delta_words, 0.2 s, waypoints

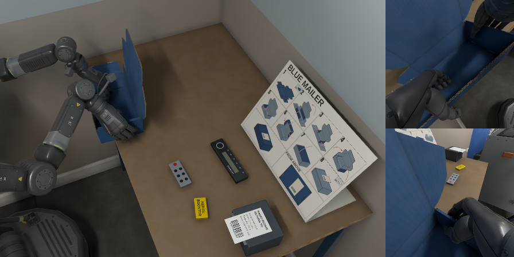R -216 1037 836, 36 86 38, 55 14 -83, 8, tips 16 37 121, 21 60 124, 4 59 124, -13 60 122, -28 61 109. L -370 1056 986, -19 96 -20, -97 -21 -11, 64, tips 15 -6 124, 21 -88 125, 4 -83 124, -12 -82 121, -28 -83 109. Base. Camera 1941, 0 78 62, 100 0 0

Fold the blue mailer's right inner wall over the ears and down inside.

R left 1 up 7 away 2 tipnear 2 close 8t502517493i499485494m501491496r500500500l500500500 L left 8 down 15 tipnear 1 tipleft 3 close 1t500498501i500500500m499500501r499502501l500499500 B500500500
